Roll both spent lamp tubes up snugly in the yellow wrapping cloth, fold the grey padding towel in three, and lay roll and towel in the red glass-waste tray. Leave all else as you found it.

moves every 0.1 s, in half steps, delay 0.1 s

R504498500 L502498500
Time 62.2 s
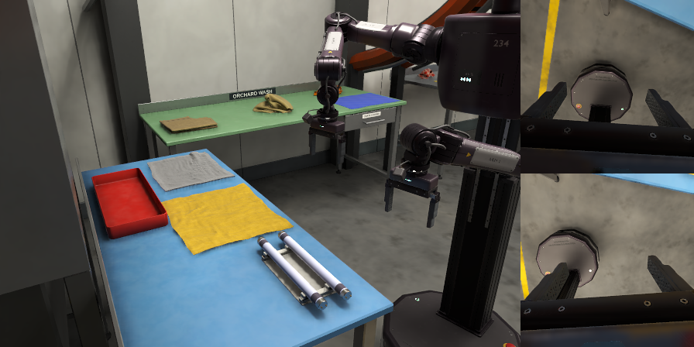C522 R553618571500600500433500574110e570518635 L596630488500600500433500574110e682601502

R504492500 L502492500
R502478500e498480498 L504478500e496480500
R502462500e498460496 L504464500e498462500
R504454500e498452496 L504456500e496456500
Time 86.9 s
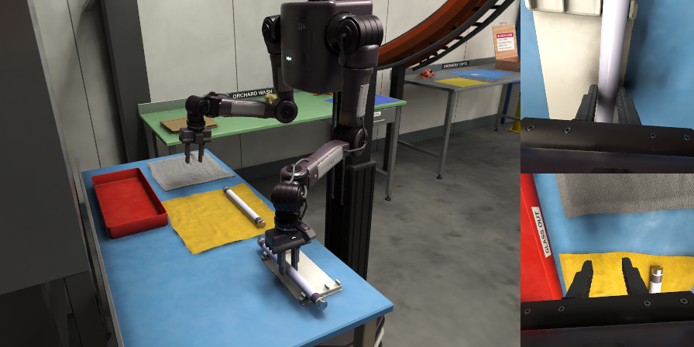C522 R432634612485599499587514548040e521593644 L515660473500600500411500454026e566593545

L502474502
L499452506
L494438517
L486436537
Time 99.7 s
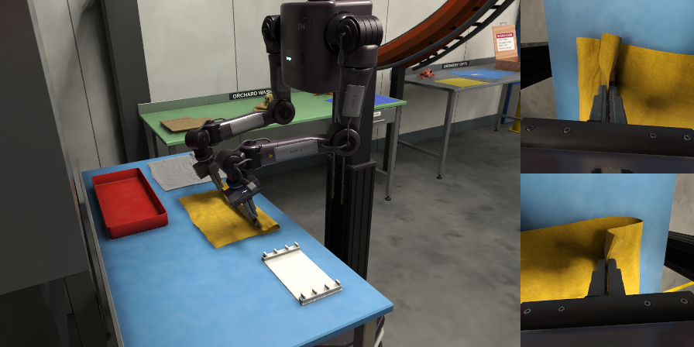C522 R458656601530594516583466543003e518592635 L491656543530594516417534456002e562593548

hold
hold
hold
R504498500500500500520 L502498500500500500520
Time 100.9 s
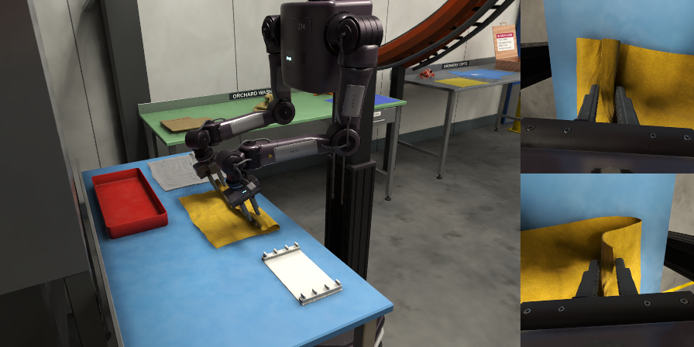C522 R458656601531594516583465543023e518592635 L491656543530594516417534456022e562593547

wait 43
R498492500497500506500 L498492498498500504500
R490480497492500513500 L493480493494500513500
R491476491489500521500 L486476496489500521500
R502480486487500525500 L479480504487500525500
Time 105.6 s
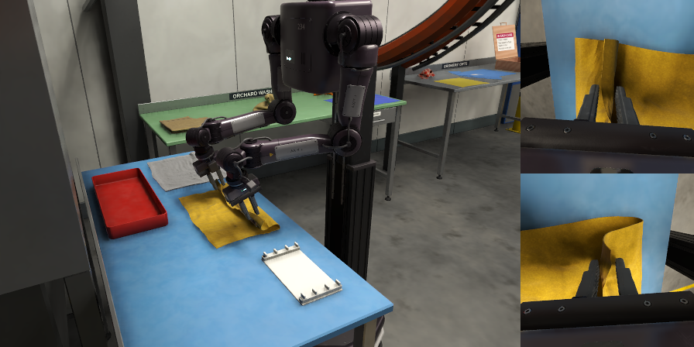C522 R457654601526596514585471544023e519592636 L490654542526596514415529455022e564593547

R508488487489500521500 L479488504489500521500
R505494495
R502498498498500502500
L500500500
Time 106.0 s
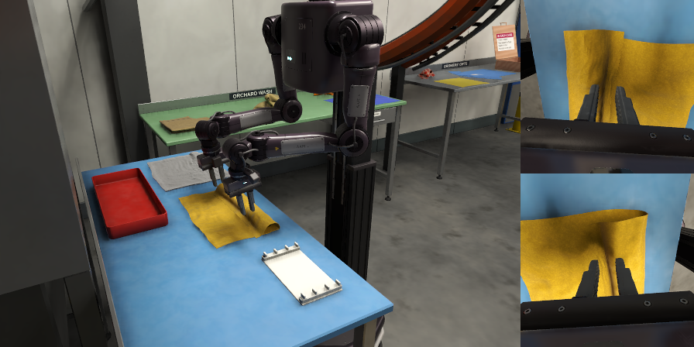C522 R457651598512599507588486546023e524593642 L486652542512599507412514454022e568593546

R500500500500500500500
hold
hold
L506496503
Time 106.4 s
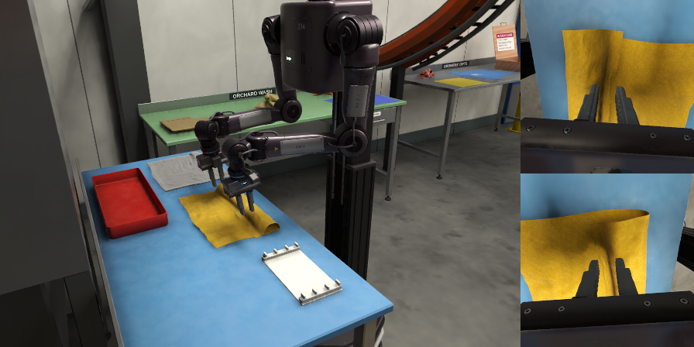C522 R457652598512599506588486546023e525593642 L486652542513599507412514454022e568593546

hold
hold
hold
R499508492494500513490 L492508503492500513490
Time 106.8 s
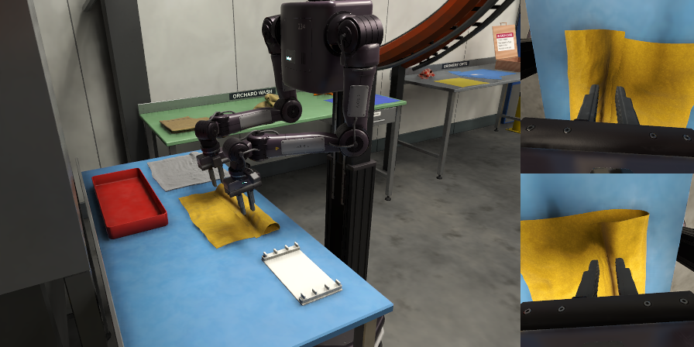C522 R457652598513599506588486546023e525593642 L486651542513599507412514454022e568593546

R498518484489500523500 L483520506487500523500
R501528490490500517500 L491528507492500519500
R502534496495500509500 L498534504497500510500
R504536500 L500534502
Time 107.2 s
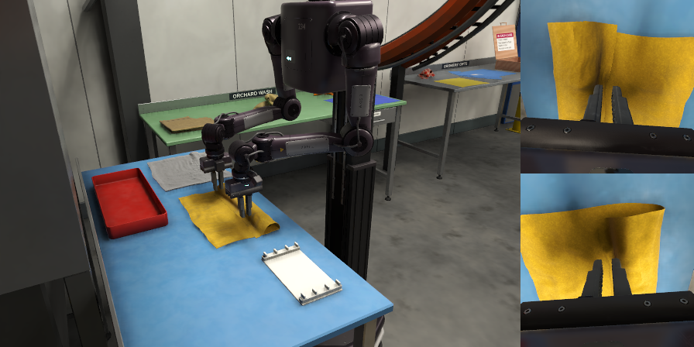C522 R456656596501600500589499546013e524592651 L484656543500600500412501453012e572593547

R502532500 L502530502
R504524502 L508526501
R507520507 L510520499
R504510515 L513510491
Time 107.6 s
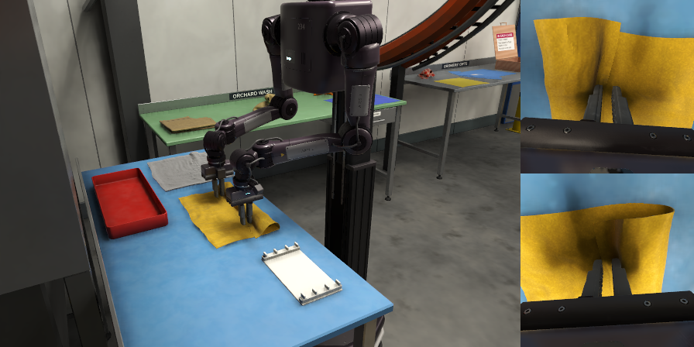C522 R457663596500600500589500546013e521592655 L484663543500600500412500453012e572593550

R495500522 L516502482
R486498533 L520498468
R481500544 L523498456
R479500546e498500500 L525498455
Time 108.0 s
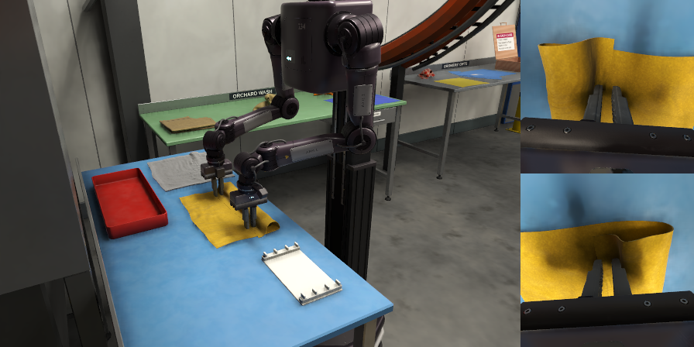C522 R455664602500600500589500546013e523592656 L488664538500600500412500453012e574593551

R481500540e496500500 L523500460
R487500529e496500500 L513500473
R494498513 L506498487
R493482505 L501482492
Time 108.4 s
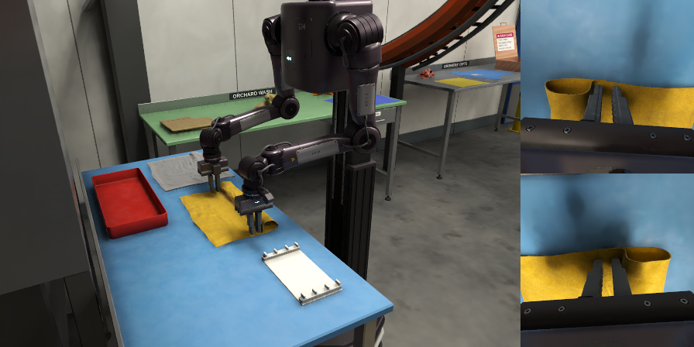C522 R451664609500600500589500546013e523592656 L492664531500600500412500453012e577592551

R494464499 L496462496
R507452489 L499454510
R528452483 L507456529
R560470483 L523470557
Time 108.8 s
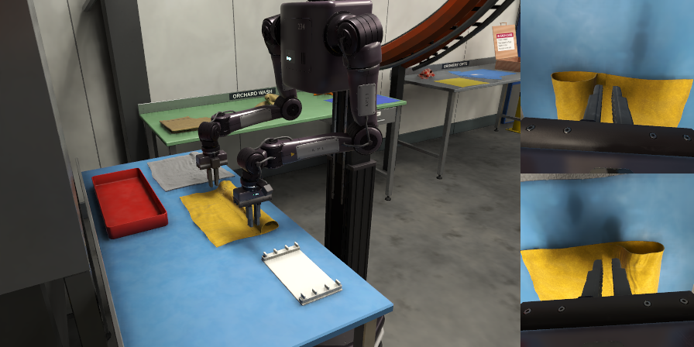C522 R451656608500600500589500546013e526592652 L491656532500600500412500453012e578593549

R584488486 L537488577
R586502492 L544502574
R569508498 L540508555
R536508500 L521506529
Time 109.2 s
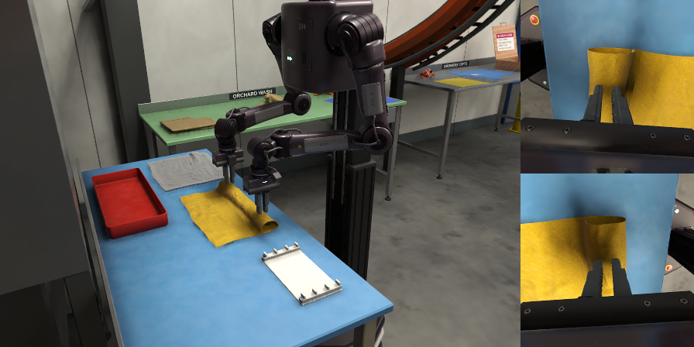C522 R468654606500600500589500546013e535589659 L499654547500600500412500453012e586591545

R510504499 L505502509
hold
hold
hold
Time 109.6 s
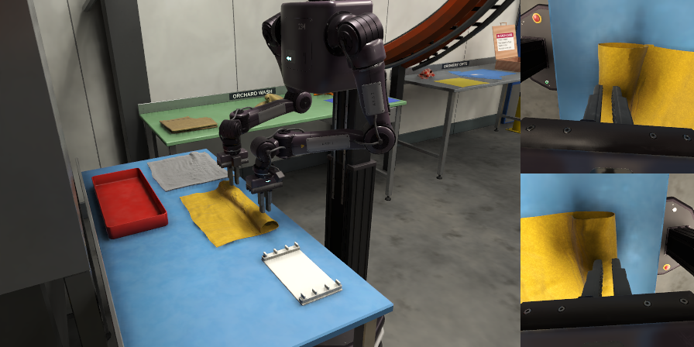C522 R470655606500600500589500546013e536588663 L500655549500600500412500453012e588591545

hold
R504498502
hold
R502498500
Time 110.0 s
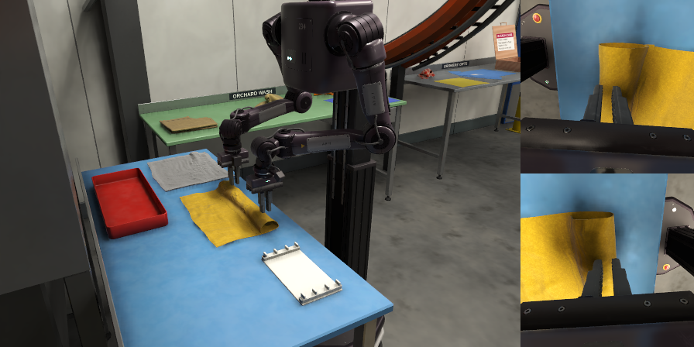C522 R471655606500600500589500546013e536588663 L500655549500600500412500453012e588591545

hold
R502498500
hold
R500508502 L500508502
R496522502 L496524504
R488524499 L488524499
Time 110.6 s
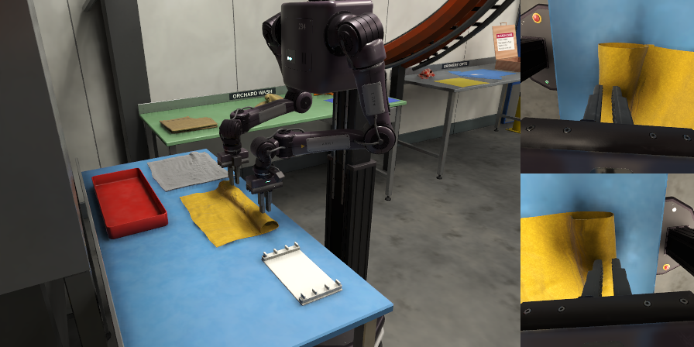C522 R471656606500600500589500546013e536588663 L500656549500600500412500453012e588591546

R483512494 L481512492
R475502487 L475504487
R466504482 L468504482
R458502479 L460504479
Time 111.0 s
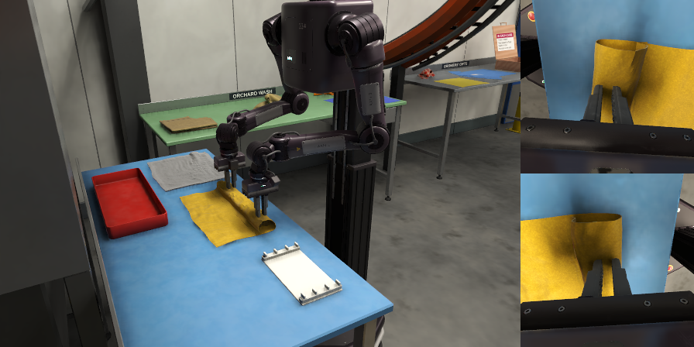C522 R467658605500600500589500546013e532590661 L496658548500600500412500453012e583592548

R456502477 L458504477
R458504479 L460506477
R460504479 L462506477
R462502479 L464504480
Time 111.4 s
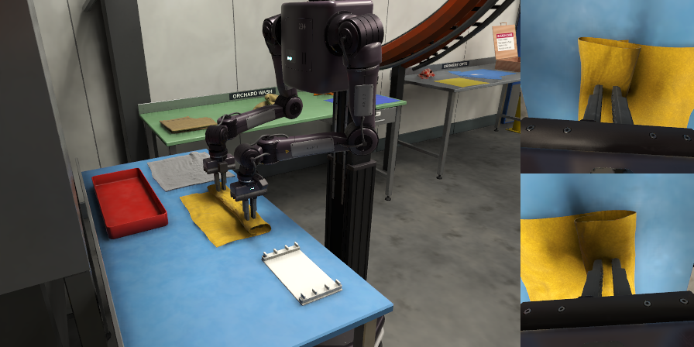C522 R457659600500600500589500546013e525592654 L487658543500600500412500453012e574593548

R466502482500500500497 L466506480
R472500485 L472502485
R481492492 L483492490
R500482500 L502482498
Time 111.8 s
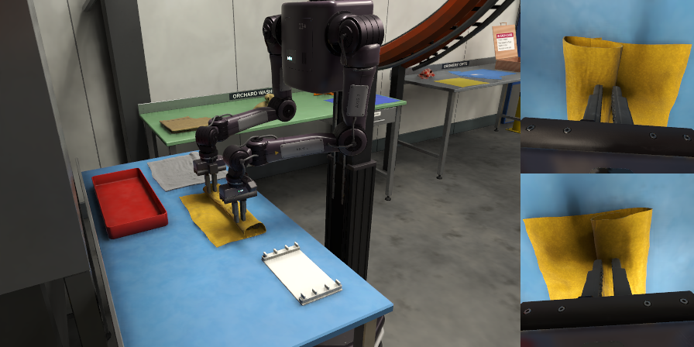C522 R449658595500600501589499546013e518593649 L479658539500600501412501453012e566593548

R523472511498500502503 L525474511
R548478522 L546480521
R565496532 L563496530
R555504527e531494528 L555504527
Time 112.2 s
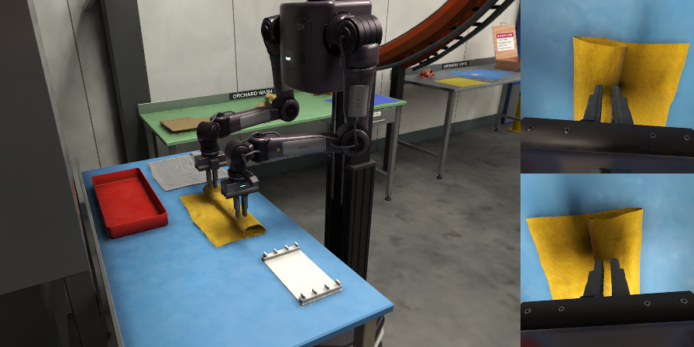C522 R453654597500600499589500546011e524593650 L483654541500600500412500453012e572593546

R525504511e507498509 L525504513
R502502502e498500498 L502502502
Re498500496
hold
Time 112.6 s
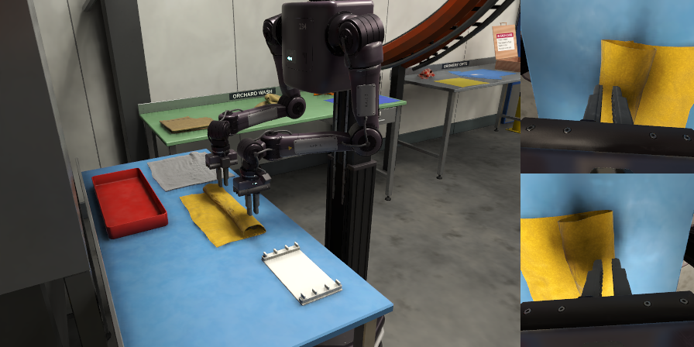C522 R460655601500600500589500546013e529592654 L490655544500600500412500453012e578593546

hold
hold
hold
hold
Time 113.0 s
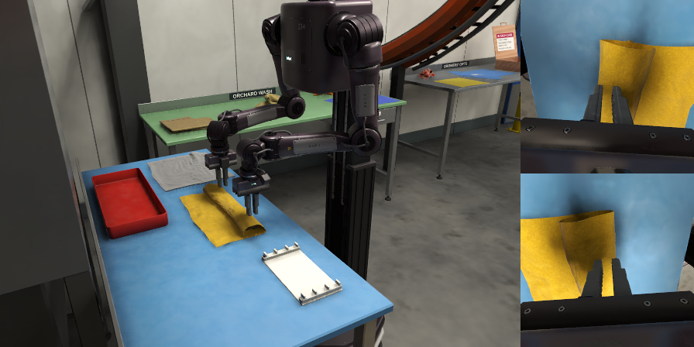C522 R460655601500600500589500546013e529592654 L490655544500600500412500453012e578593546

R498500498 L498500498
L498500498
R502500500
hold
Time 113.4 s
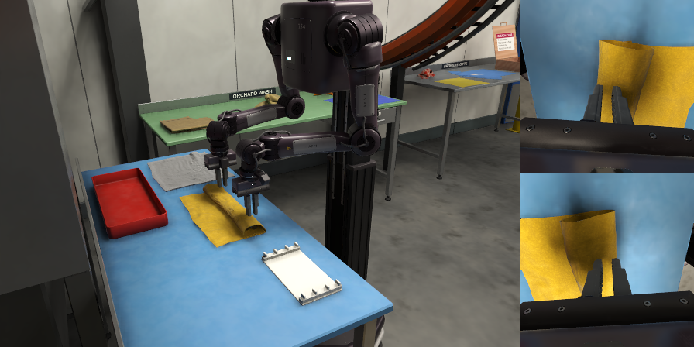C522 R460655601500600500589500546013e528592654 L489655544500600500412500453012e578593546

hold
R498514500 L502514500
R494528497 L498528500
R487520492 L488520497
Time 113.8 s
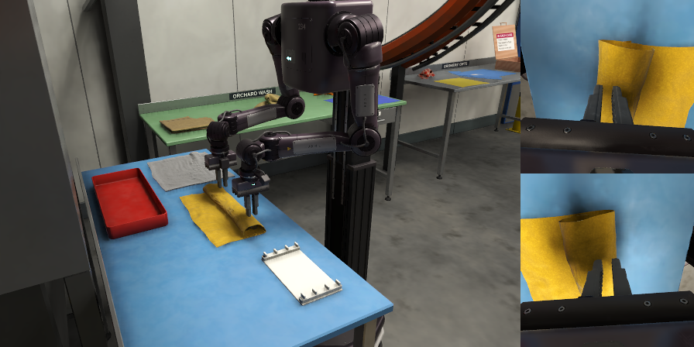C522 R460656601500600500589500546013e528592655 L489656544500600500412500453012e577593547

R479504489 L479506489
R470502484 L472504483e474502497
R462500479 L462504477
R458502477 L456504477
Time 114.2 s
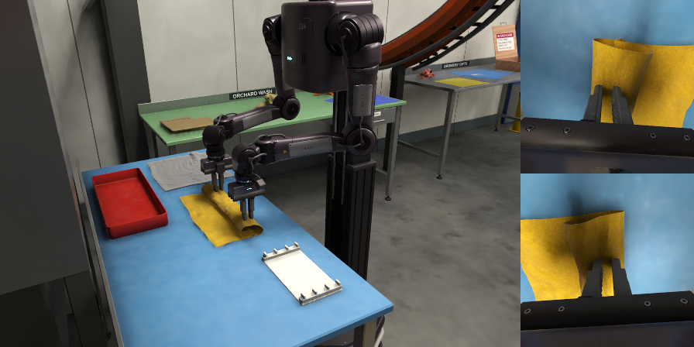C522 R455658598500600500589500546013e522592653 L485658542500600500412500453012e573593548

R458502477 L456504477
R458504479 L456506477
R460504479 L458506477
R464504482 L464506480
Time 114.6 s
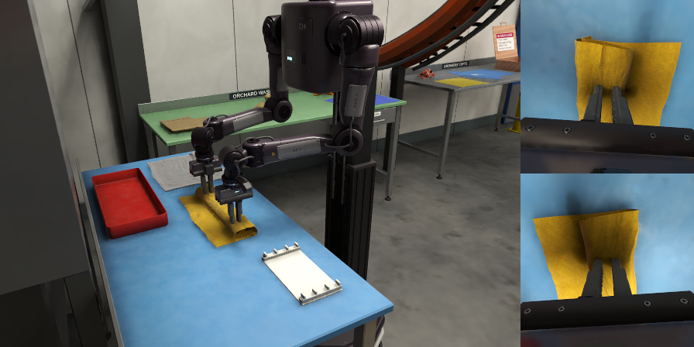C522 R445658593500600500589500546013e514593647 L475658537500600500412500453012e563593547

R470500484 L470504482
R479494489 L479496488500500502497
R491484495 L491486493
R511474505 L512476503
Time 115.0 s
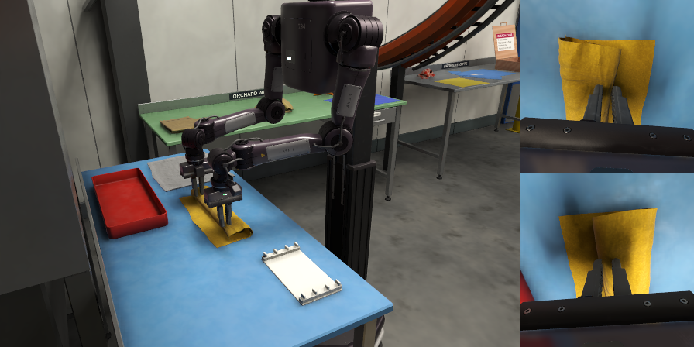C522 R438658590500600500589500546013e508593643 L468658533500600501411500453012e556592547

R536474516 L532472516
R557486527 L555486527498500500503
R565500530 L565502530
R542506519 L542506521
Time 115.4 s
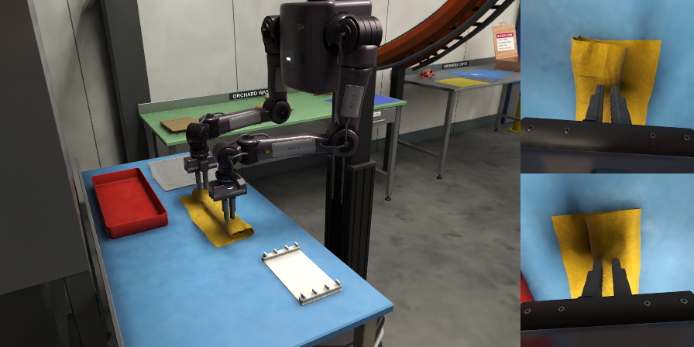C522 R444654593500600499589500546013e516593645 L474654536500600500411500453009e563593546

L513502508
hold
hold
hold
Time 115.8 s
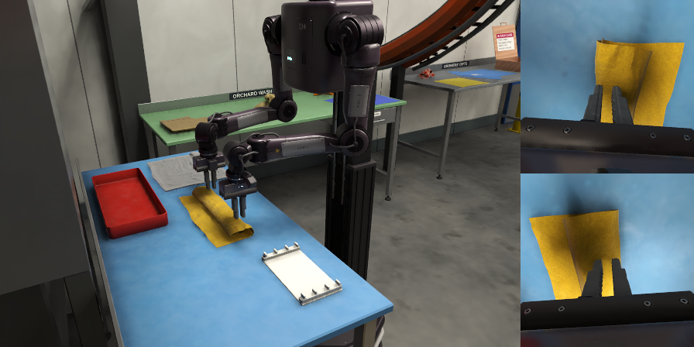C522 R449655595500600500589500546013e520593648 L479655539500600500412500453012e568593546

hold
hold
hold
hold
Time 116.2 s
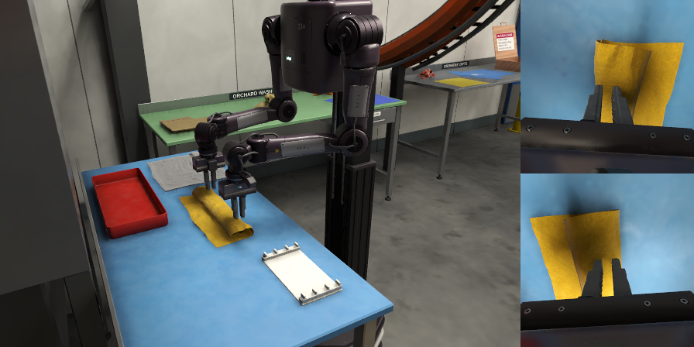C522 R449654595500600500589500546013e520593648 L479655539500600500411500453012e568593546

hold
hold
R506514503 L502514500
R507526505 L500526498
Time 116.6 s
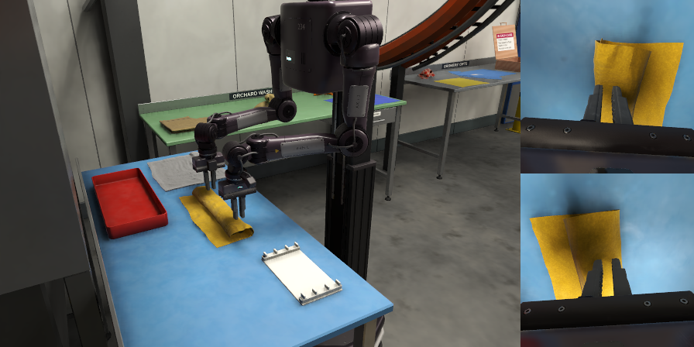C522 R449655595500600500589500546013e520593648 L479655539500600500411500453012e568593546

R496520500 L491520495
R481506490 L479504491
R468502482 L470504484
R458502479 L460502477
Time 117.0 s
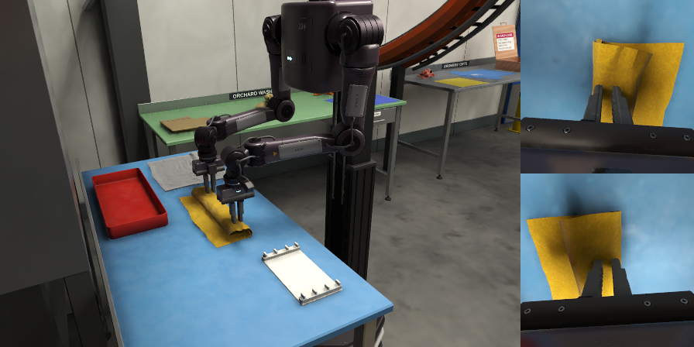C522 R448658595500600499589501546013e517593648 L477658538500600500412500453012e565593547

R454502477 L456502477
R452502476 L456504477
R454502477 L458504477
R456502477 L460504477
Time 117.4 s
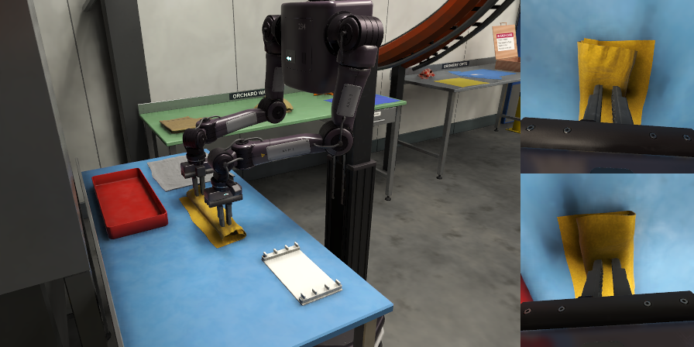C522 R438658590500600500589500546013e508592643 L467658533500600500412500453012e555592546

R460504479 L464504480
R466500482e453488484 L468500482
R479492488 L479494488
R493482495 L493484495
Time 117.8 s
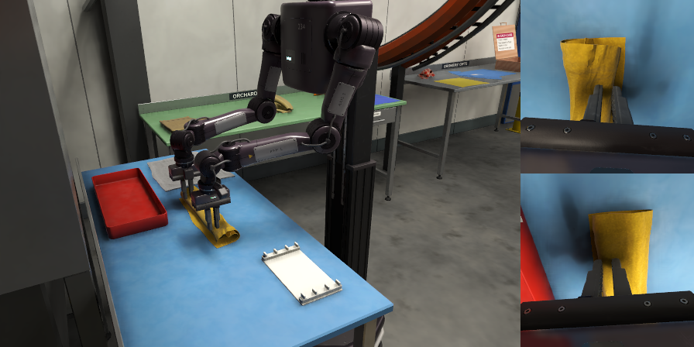C522 R429658585500600500589500546013e498590638 L458658528500600500411500453012e546589545

R513474506 L513474506
R536472516 L536472516
R557486527 L557488527
R565502532 L567502532
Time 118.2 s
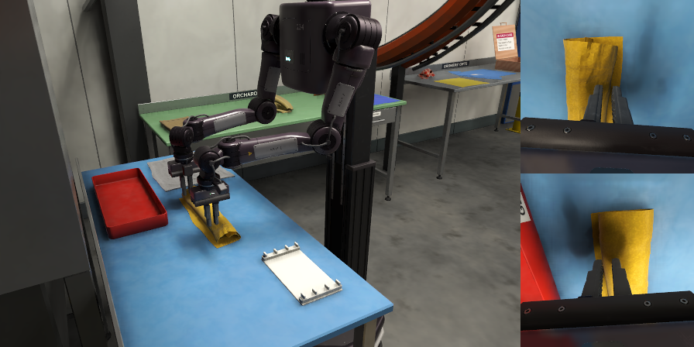C522 R431654586500600499589500546013e502591638 L460654529500600500411500454012e549590545

R544506521 L544504521
hold
hold
hold
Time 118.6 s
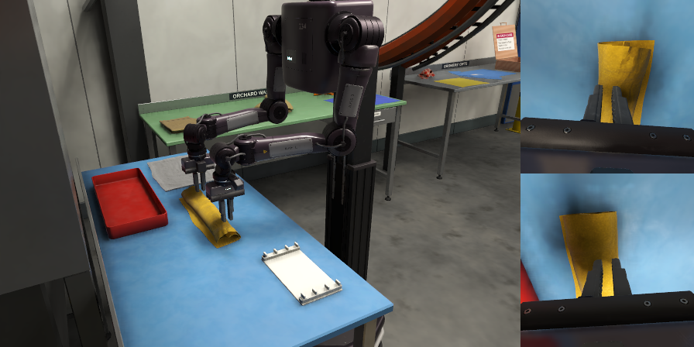C522 R440654591500600499589501546013e510593642 L470654534500600499412500453012e558592546

L502500500
hold
R508496501
R506496501
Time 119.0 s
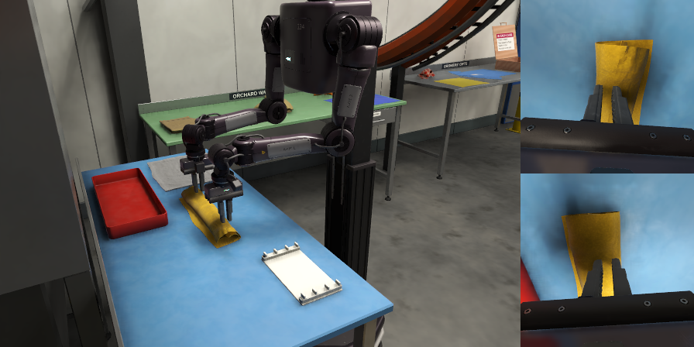C522 R439654590500600500589500546013e510593642 L469654534500600500411500453012e558592546

R504498500
hold
hold
hold
